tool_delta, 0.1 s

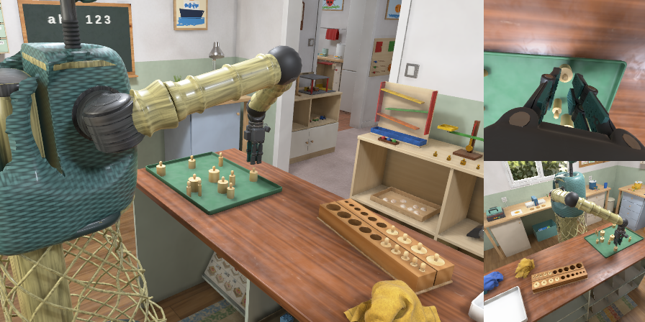R 75 618 1645, 0 100 -1, 43 -1 -90, 24. Base. Camera 727, 1 36 93, 100 -3 0

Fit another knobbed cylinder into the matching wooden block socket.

R500500510500500500500 B500500500
